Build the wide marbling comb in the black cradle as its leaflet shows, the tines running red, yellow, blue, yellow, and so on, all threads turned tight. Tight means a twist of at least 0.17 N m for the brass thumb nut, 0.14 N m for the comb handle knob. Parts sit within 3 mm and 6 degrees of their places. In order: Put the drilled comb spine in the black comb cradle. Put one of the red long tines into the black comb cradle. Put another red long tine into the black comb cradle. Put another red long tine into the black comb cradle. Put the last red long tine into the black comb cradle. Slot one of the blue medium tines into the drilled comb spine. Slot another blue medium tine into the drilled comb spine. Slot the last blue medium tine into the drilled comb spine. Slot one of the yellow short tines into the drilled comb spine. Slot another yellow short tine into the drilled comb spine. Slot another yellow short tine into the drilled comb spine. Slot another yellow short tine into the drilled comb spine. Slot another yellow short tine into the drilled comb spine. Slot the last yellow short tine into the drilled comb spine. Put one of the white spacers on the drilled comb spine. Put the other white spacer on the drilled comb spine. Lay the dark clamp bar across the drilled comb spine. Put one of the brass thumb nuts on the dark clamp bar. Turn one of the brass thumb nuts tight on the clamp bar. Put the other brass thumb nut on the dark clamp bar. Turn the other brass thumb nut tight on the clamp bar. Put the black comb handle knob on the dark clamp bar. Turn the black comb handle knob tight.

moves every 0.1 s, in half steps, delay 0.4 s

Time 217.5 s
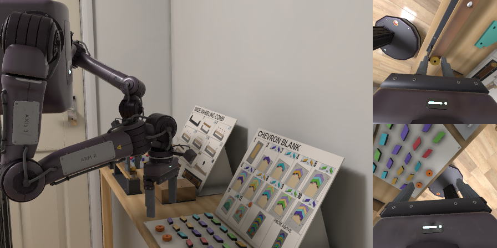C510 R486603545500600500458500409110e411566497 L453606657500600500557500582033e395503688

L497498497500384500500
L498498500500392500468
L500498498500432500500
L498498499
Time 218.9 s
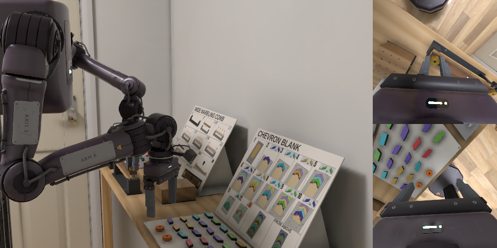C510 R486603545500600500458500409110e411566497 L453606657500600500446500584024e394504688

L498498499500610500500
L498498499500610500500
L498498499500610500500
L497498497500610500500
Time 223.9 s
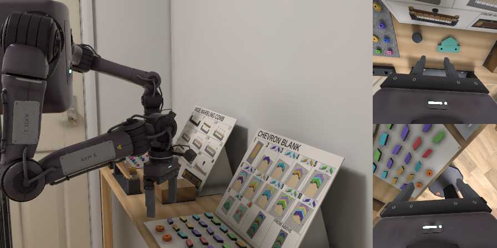C510 R486603545500600500458500409110e411566497 L469606715500600499548499412047e406510687

L501530512
L499520502
hold
L497502497
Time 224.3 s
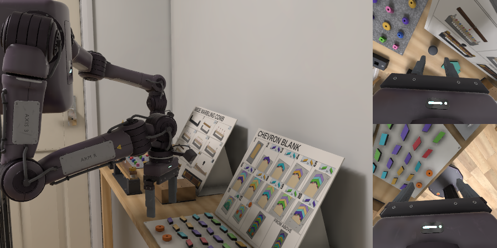C510 R486603545500600500458500409110e411566497 L472612726500600500576499435047e418516683

hold
hold
hold
L496508499500500502500
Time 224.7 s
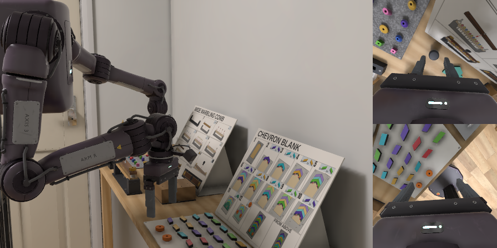C510 R486603545500600500458500409110e411566497 L472615726500600500576500434047e419518682

L496522499
L497532497
L498536499
L498530499
L497516497
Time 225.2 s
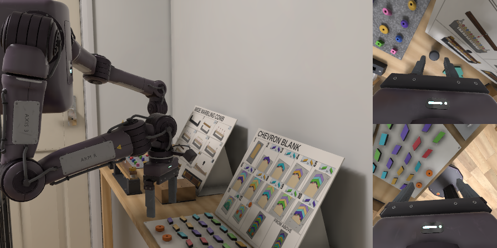C510 R486603545500600500458500409110e411566497 L472617727500600500576501435047e422519680

L497504495
hold
hold
L497496497500500500460
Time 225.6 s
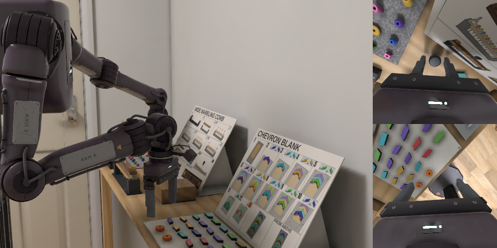C510 R486603545500600500458500409110e411566497 L472624727499600500575500434047e428522677

L497496497500500500460
L499496494500500500460
hold
L497496495500500500467
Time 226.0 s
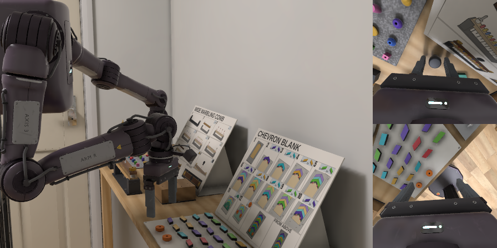C510 R485603545500600500458500409110e411566497 L472625727499600500576501434047e429522676

hold
L497496495
hold
hold
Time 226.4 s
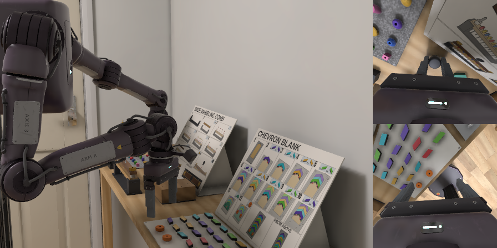C510 R486603545500600500458500409110e411566497 L472625727499600500575501434030e430522676

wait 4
L496496493
hold
hold
hold
L497480495
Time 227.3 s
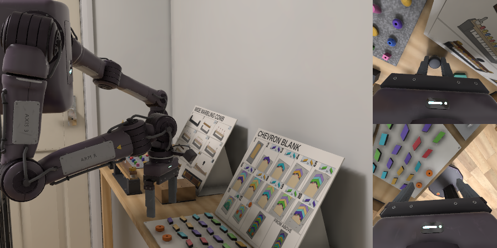C510 R486603545500600500458500409110e411566497 L472625727499600500575500434030e429522676

L497462495
L492442494
L491430488500494498500
L487440481500470498500
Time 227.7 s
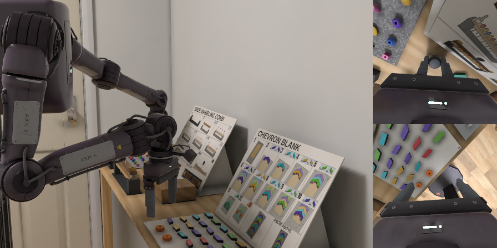C510 R486603545500600500458500409110e411566497 L472623727499600500575500434030e427522678

L481458474500442500500
L477470465500420500500
L471472458498408500500
L468472455498402500500
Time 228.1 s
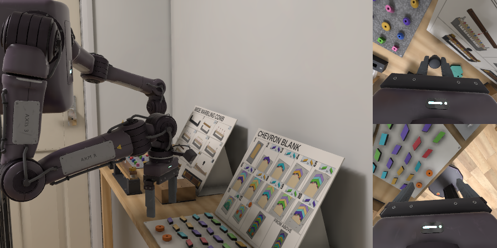C510 R485603545500600500458500409110e411566497 L470611725500600500582500443030e414516684

L466470455500400500500
L466472455500400500500
L468472455500400500500
L468472455500398500500
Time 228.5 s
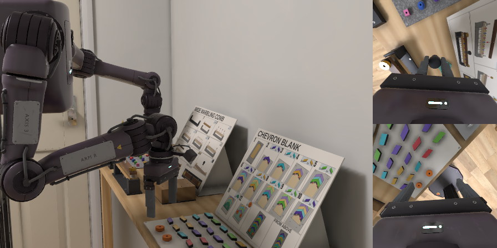C510 R486603545500600500458500409110e411566497 L464604715500600500599500516030e402511687

L468472455500400498500
L467470453500400498500
L467470453498396500500
L465470453498394500500
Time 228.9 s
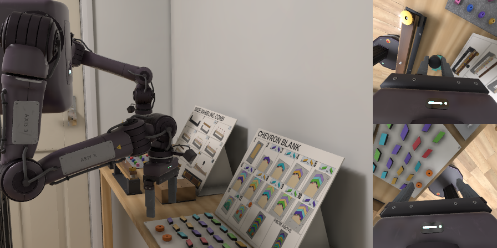C510 R486603545500600500458500409110e411566497 L457598706500600501560500580030e393499689

L465472453500396498500
L468474456500396498500
L471476458500396500500
L475486465500414500500
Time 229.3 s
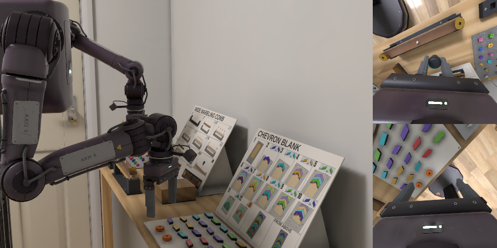C510 R486603545500600500458500409110e411566497 L450593697499600500494500600030e390481688

L479504472500442500500
L485514481498470500500
L493516489498490500500
L497510497500498500500
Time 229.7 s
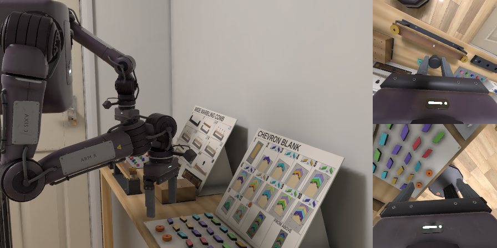C510 R486603545500600500458500409110e411566497 L444588688500600501425500566030e386472685

L500504498
hold
hold
hold
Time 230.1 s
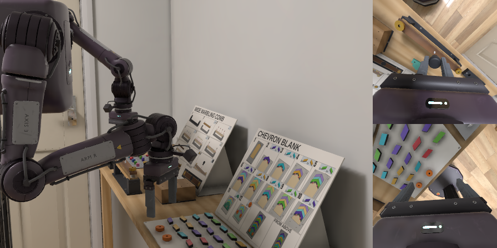C510 R486603545500600500458500409110e411566497 L442591686500600500419500559030e386473686

hold
hold
L498500500
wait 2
L500500498
L500510498
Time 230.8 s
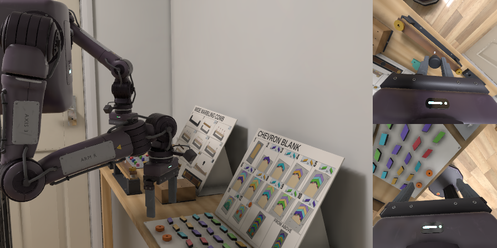C510 R486603545500600500458500409110e411566497 L442592686500600500419500559030e386474686

L500522500
L500528500
L498528499
L498526499501500498500
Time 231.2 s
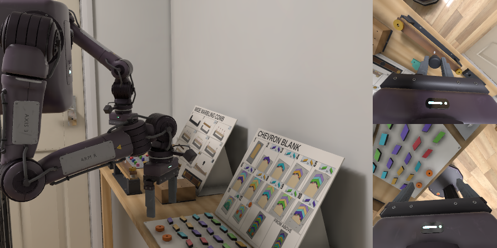C510 R486603545500600500458500409110e411566497 L443593687500600500419500559030e386475686

L500524498
L497520497
L498514499
hold
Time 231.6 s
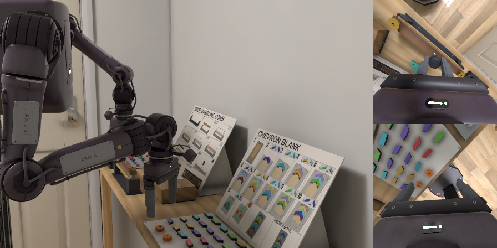C510 R486603545500600500458500409110e411566497 L443600687500600500419500559030e388479687

hold
hold
L497500497
L497496497
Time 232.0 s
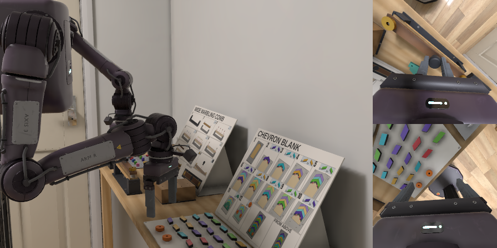C510 R485603545500600500458500409110e411566497 L443602687501600500419500559030e388481688

L497494497
L497494497
L497496497
L497502497
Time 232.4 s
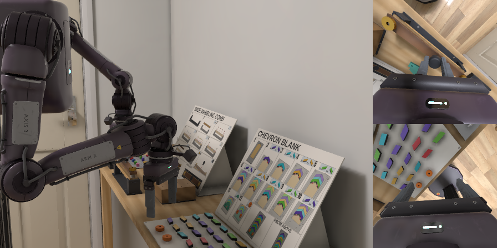C510 R486603545500600500458500409110e411566497 L443602687501600500419500559030e388481687

L498506499
L500508498
hold
hold
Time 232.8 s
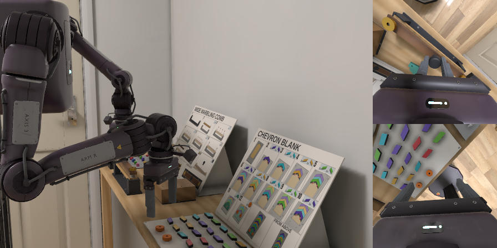C510 R486603545500600500458500409110e411566497 L442602687501600500419500559030e388481687

L496500499500548500500
L496500501500596502500
L496500501500612502500
L498500500500614500500
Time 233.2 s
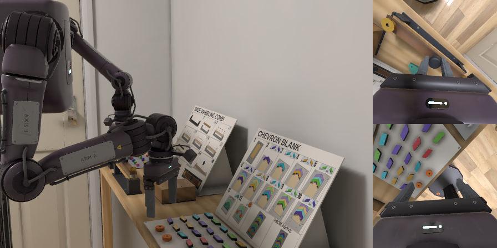C510 R486603545500600500458500409110e411566497 L442603687501600500419500559030e388482688

L498500500502614500500
L498500499502614500500
L498500499502614500500
L500500498502614501500
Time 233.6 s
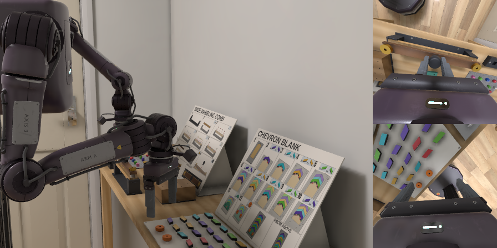C510 R486603545500600500458500409110e411566497 L442603687500600500486500599030e389481688

L500500498502614501500
L500500498500614500500
L499500496500612500500
L499500496500612500500
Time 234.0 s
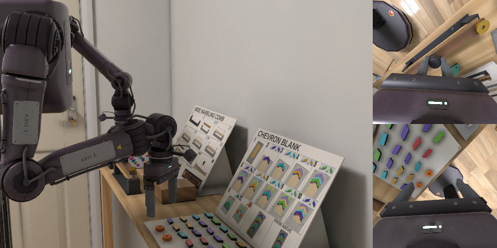C510 R486603545500600500458500409110e411566497 L442603687500600500567500574030e390480688

L499500496500614500500
L499500496500614500500
L497500497500612500500
L497500497500612500500
